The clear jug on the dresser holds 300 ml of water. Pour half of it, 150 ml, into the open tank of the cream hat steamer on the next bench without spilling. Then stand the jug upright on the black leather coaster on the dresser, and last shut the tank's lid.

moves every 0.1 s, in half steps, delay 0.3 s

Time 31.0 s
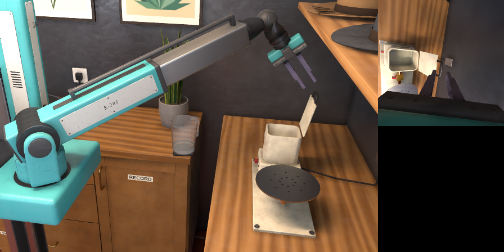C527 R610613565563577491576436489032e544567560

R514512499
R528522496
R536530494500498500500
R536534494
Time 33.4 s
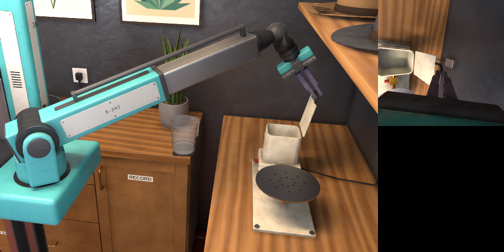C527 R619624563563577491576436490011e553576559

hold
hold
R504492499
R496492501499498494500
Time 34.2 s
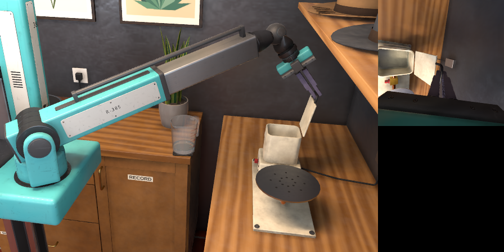C527 R618624563564576491576435489008e552577559

R410514512495498487500
R408528511495500487500
R414542510495500489500
R420554508495498489500
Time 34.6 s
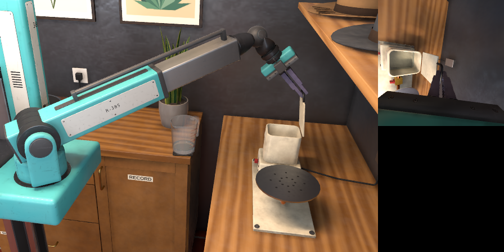C527 R605624565570571492570429490008e537580560

R428566508495500489500
R438576506497500488500
R450582505498500490500
R462586503498500490500
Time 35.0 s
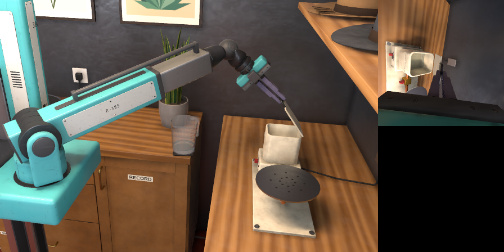C527 R586632568577563491562422491008e515592561

R473582500498500490500
R485572499498500492500
R493554497499502494500
R500536498
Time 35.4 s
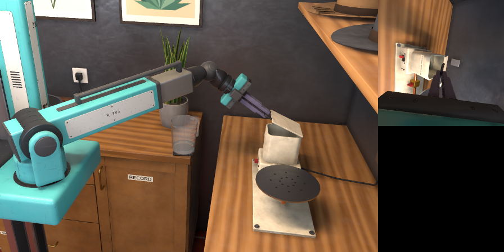C527 R576649570583555490554416493008e499610562

R502522498500502500500
R503514497
R503510497500500500500
R503508497
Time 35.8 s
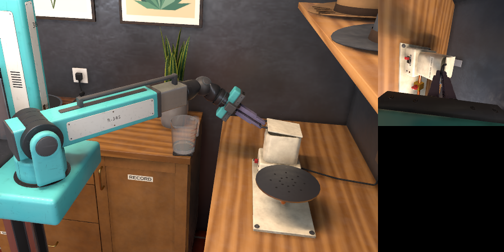C527 R574658570585551489550414494008e494623562

R503508497
R503506497
R503506497
R503506497
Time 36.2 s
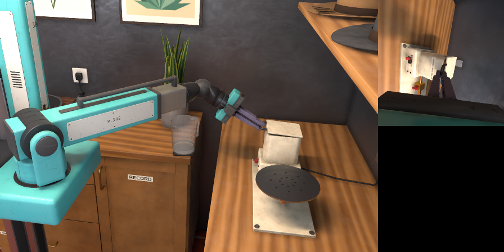C527 R574660570586550489550413494008e494625562

R503506497
hold
R503506497
hold
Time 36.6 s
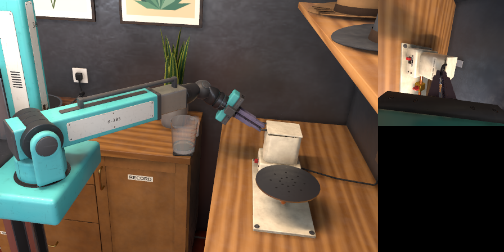C527 R574661570586550489550414494008e494626562

R503506497500502500500
hold
R503504497
R503502497502500500500
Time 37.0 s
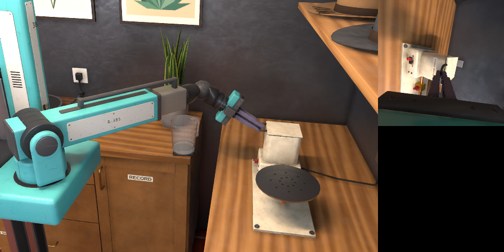C527 R574662570586550489550414494008e494627562

hold
hold
R500500500500500500500
hold
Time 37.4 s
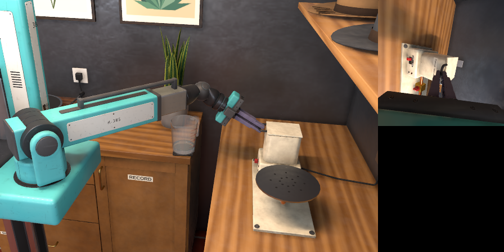C527 R574662570586549489549413494008e494627562

hold
hold
R500500500500500500522
hold
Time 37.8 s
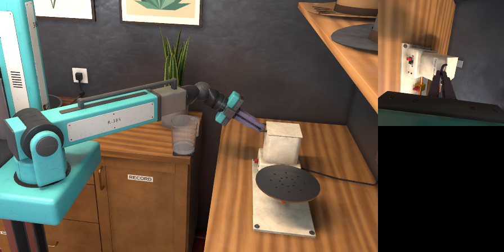C527 R574662570586549489549413494008e493628562

hold
hold
hold
hold
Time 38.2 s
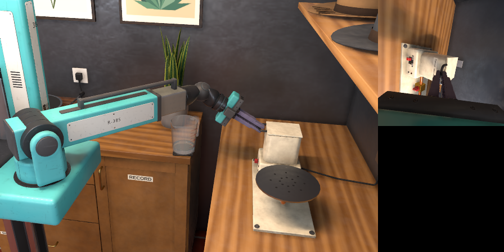C527 R574662570586549489549413494008e493628562

hold
R496496499
R489492498500502502500
R476482501
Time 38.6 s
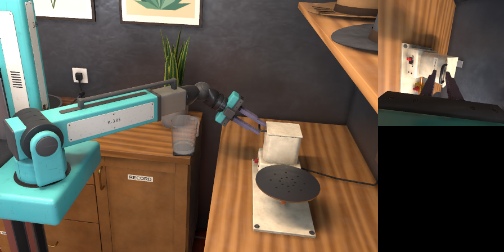C527 R573662570586549489549413494030e493628562

R460470505500500502509
R446454506501500504500
R442440507502500508518
R448440508501500512500
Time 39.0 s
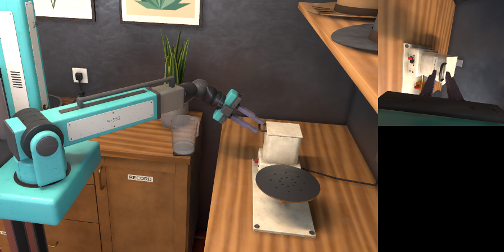C527 R570660570586550489550413494030e491626562

R460448505501500512500
R474462502500500510500
R484476502501500506500
R492488502
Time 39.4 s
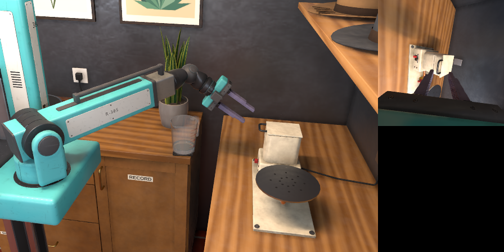C527 R558648571582556489555417493048e483614562

R496496501500500502503
hold
hold
hold
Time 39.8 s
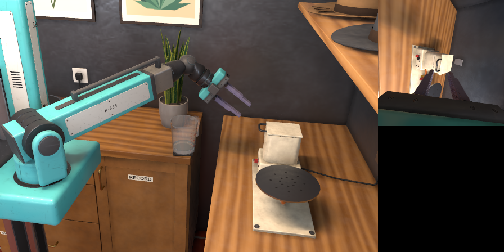C527 R555643572580559490558419492048e481607562

hold
hold
hold
hold
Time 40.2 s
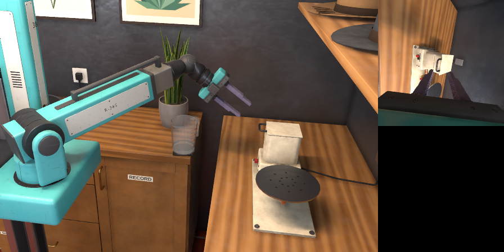C527 R555643572580559490559419492051e481606562

hold
hold
hold
hold
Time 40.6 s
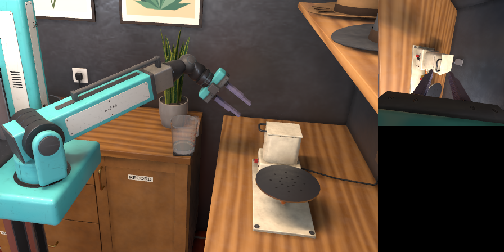C527 R555643572580559490559419492051e481606562

hold
hold
hold
hold
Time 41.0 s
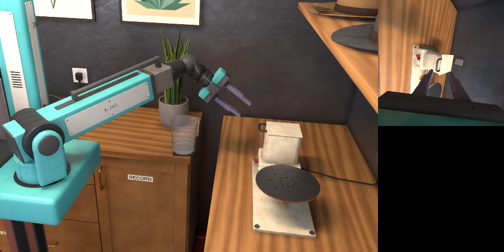C527 R555643572580559490559419492051e481606562

hold
hold
hold
hold
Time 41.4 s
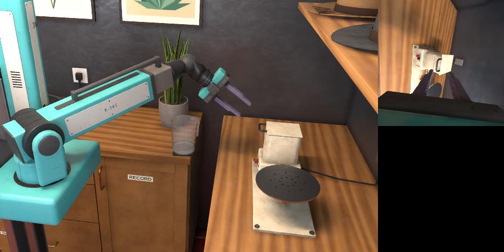C527 R555643572580559490559419492051e481606562

done
